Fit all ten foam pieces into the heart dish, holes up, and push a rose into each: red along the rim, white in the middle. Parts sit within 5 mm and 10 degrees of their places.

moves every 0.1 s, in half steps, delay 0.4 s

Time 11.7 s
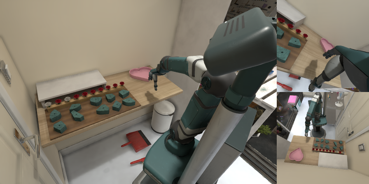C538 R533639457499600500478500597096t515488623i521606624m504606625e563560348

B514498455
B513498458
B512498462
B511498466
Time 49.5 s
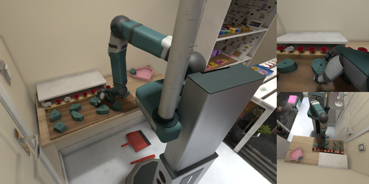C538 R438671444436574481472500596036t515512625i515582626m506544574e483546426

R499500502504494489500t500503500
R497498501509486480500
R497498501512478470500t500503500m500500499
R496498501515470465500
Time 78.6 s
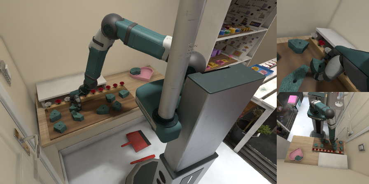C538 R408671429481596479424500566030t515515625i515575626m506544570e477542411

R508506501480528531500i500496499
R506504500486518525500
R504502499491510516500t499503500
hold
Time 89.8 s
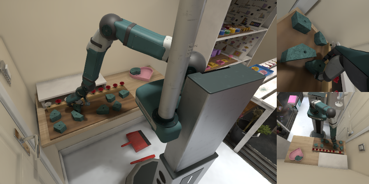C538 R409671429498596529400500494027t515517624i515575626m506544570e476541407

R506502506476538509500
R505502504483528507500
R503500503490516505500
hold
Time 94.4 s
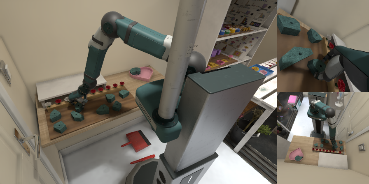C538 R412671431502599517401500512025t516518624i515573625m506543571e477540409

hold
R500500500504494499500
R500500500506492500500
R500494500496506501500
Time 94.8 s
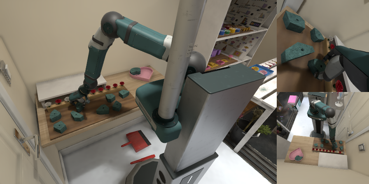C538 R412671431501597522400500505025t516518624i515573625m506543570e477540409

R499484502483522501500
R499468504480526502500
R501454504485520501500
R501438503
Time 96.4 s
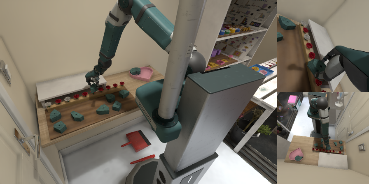C538 R435650459505599511409500542024t515519625i515572626m506543570e493519421

R591500615500528500500
R591500615502528501500
R593500616502526501500
R591500615501526498500
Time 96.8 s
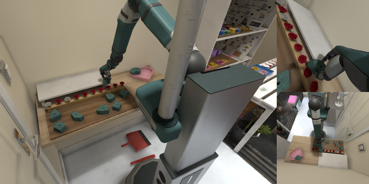C538 R453650482508599509420500560023t515520625i515572626m506543570e503519432

R591498615501526498500
R591500615500524500500
R592500613502524501500
R592500613502522501500
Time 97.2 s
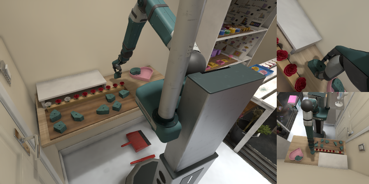C538 R471650505509599508433500574023t515520625i515572626m506543570e512521442

R592498613503522499500
R592498613501520498500
R590500613502520501500
R587504608502518501500
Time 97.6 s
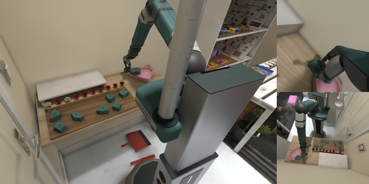C538 R489650528510599506447500585022t515520625i515572626m506543570e522527451

R583512602502516501500t501502499i500496499
R571528588503512499500
R557542571502510501500
R537546548502506501500
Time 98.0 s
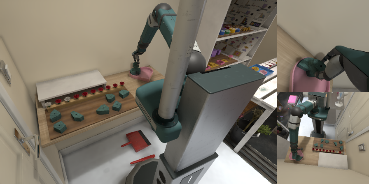C538 R508650550511599505460500592022t515520625i515572626m506543570e532536459

R523538528502504501500
R509524511
hold
hold
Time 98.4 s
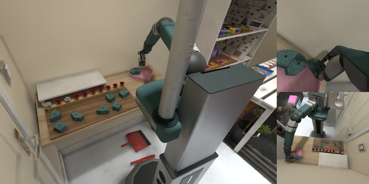C538 R521656567512599503468501595022t515520624i515570625m506543570e539553465

hold
hold
R497502501503496499500
R496506501505494497500
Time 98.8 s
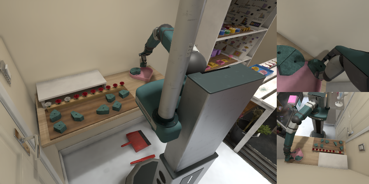C538 R523660569512599504469500595022t516520624i515570625m506543570e541561467

R496516501
R498524499
R496526499500498500500
R494524498
R496522499
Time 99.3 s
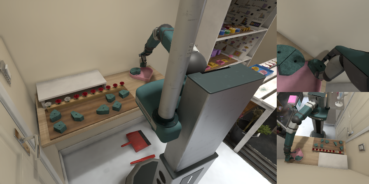C538 R523661569513599506467499594022t516520624i515570625m506543570e541561467

R498524499
R500524500
R500520500
hold
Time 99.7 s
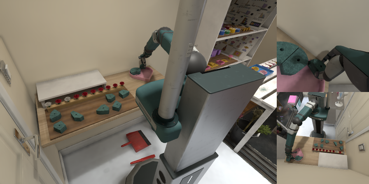C538 R522666569513599507466498594022t516520624i515570625m506543570e540566467

hold
R500500500
hold
Rt500502500i501498500
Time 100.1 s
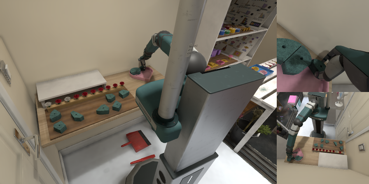C538 R522670569513599506466498594022t516520624i515570625m506543570e540571467

Rt500501500i500499500
Rt500499500i500501500
Rt500497500i500503500
Rt500494500i500505500
Rt500485500i500517500m500500502
Rt500488500i500515500m500500503
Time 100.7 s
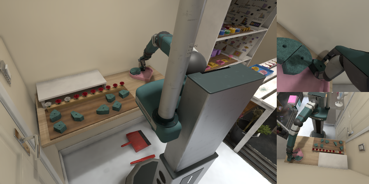C538 R522671569513599507466498594022t515520624i515570625m506543570e540571467

Rm500500503
hold
Rm500500501
hold
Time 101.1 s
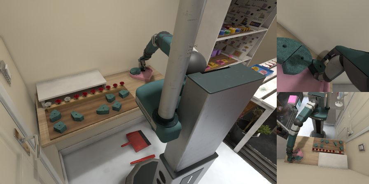C538 R522671569513599507466498594032t515513624i515578626m506543571e540571467

hold
R500496500
R500486500
R500474500
R500460500
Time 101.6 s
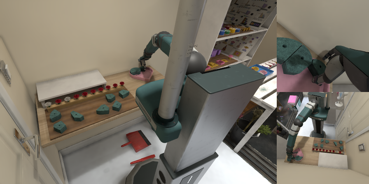C538 R522671569513599507466498594046t515505624i515588625m506543574e540571467

R499450497
R488436486500498500500
R470434467500494500500
R445454436499488497500
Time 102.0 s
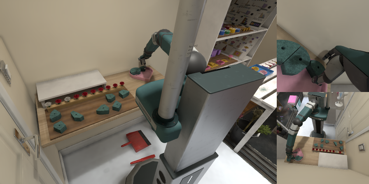C538 R522667569513599507466498594046t515505624i515588625m506543574e540568467

R422480408499484497500
R408496393499480497500
R405500390499478497500
R405502390498478499500
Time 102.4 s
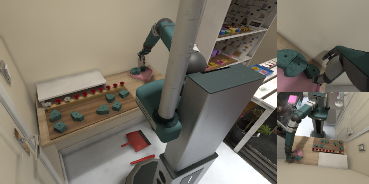C538 R518655565513599508463497593046t515505624i515588625m506543574e539554466

R404502387498478499500
R402502387498476499500
R402502387499474497500
R401502389501474498500
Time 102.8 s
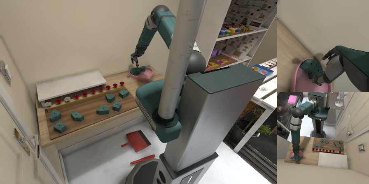C538 R500654544513599510450498587046t515505624i515588625m506543574e530538460

R401500389500474500500
R402500387498472499500
R402500387499472497500
R402502387500470500500
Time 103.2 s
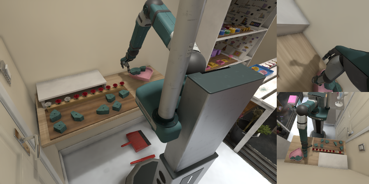C538 R478654519512598513434498575046t515505624i515588625m506543574e517529450

R402502387500472500500
R402502385500470500500
R402500387500470500500
R404500387500470500500
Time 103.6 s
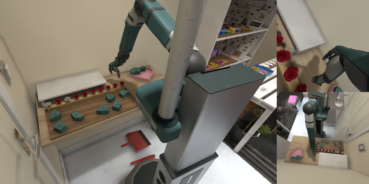C538 R461654499511598514422499563046t515505624i515588625m506543574e509526443

R404500387500470500500
R404500386500470500500
R402500385500472500500
R404500386500472500500
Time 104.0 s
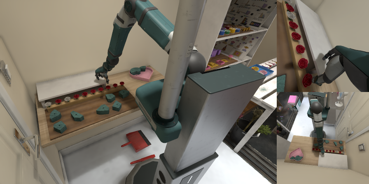C538 R441654477508598517411499545046t515505624i515588625m506543574e498525432

R404500386500472500500
R404500386500472500500
R406500386500474500500
R406500386500474500500
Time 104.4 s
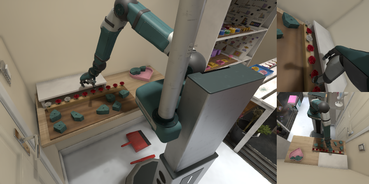C538 R422654455505598519403500526046t515505624i515588625m506543574e489526421

R408502387500476500500
R416512395500478500500
R428524410500482500500
R447530435499488502500
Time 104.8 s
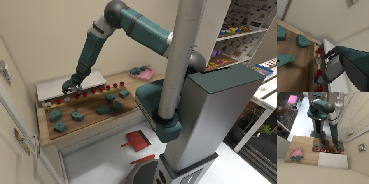C538 R402654433502598520400500506046t515505624i515588625m506543574e481530409

R467526458499492502500
R486514479
R496506492
hold
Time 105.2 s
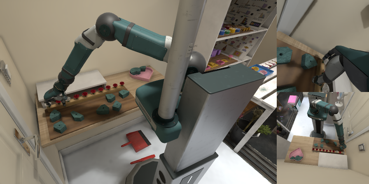C538 R386657414500598521400501492046t515505624i515588625m506543574e474539398

hold
hold
R501514503
R503528503
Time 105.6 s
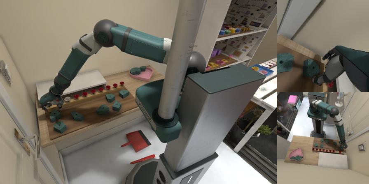C538 R383660410498598520401501490046t515505624i515588625m506543574e472544396

R505538504500502500500
R503538503
R502536501
R500526500
R500516500
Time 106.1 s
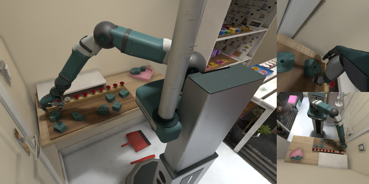C538 R383663410498598520401501490046t515505624i515588625m506543574e472546396

hold
hold
hold
Rt500512500i500488500
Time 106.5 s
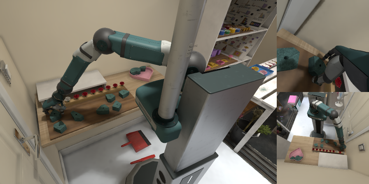C538 R383670410499598520400501490046t515505624i515588625m506543574e471552396

hold
Rt500512500i500489500
Rt500498500i500499500
Rt500499500i501498500m500500499
Rm500500498
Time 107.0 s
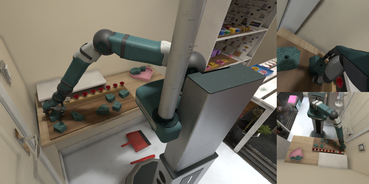C538 R383671410498598520400500490042t515507624i515586626m506543574e471553396

R502500501497504501500t500503500i500497500m500500497
R502500501492510499500
R501500503485520500500t500504500
R499502504479528500500i500497500m500500499
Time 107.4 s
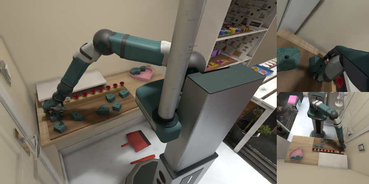C538 R383671410498598520400500490034t515512624i515579626m506543573e471553396

R501502504474536502500
R503502505470542503500
R503502505469544505500
R503502505470542507500
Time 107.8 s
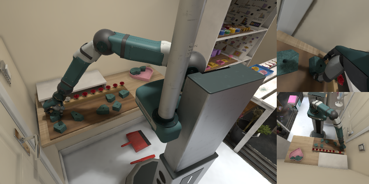C538 R383671410500599513400500500033t515513624i515578626m506543571e471553397

R503500503471542512500
R505500504470542514500
R507502504470542516500
R507502504471540518500
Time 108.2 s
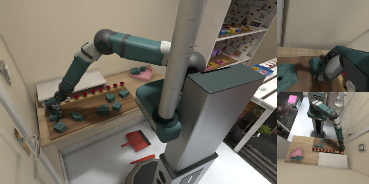C538 R384671410498600492404500529032t515513624i515578626m506543570e471553398

R505502504472536521500
R506502502474534523500
R506504500479526521500t501504500i500496500
R506502500485518514500
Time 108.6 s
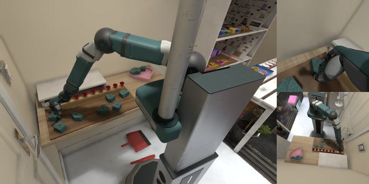C538 R384671410483595474417500556032t515514624i515577626m506543570e471552399

R502502501491510508500
hold
R500500500499502502500
hold
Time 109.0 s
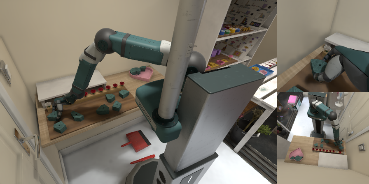C538 R384671410463586465431500572031t515514625i515577626m506543570e471553400

hold
Rt500502500i500498500
Rt500501500i500499500
Rt500499500i500501500
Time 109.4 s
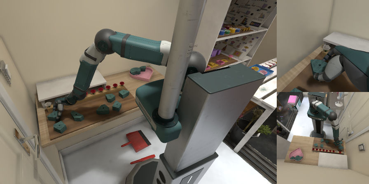C538 R384671410459584464433500575031t516514625i515576626m506543570e471553400

Rt500496500i500504500
Rt500494500i500506500
Rt500487500i500515499m500500502
R500500500500500500500t500492500i501511499m500500503
Rm500500503
Ri500501500
Rm500500501
R500496500
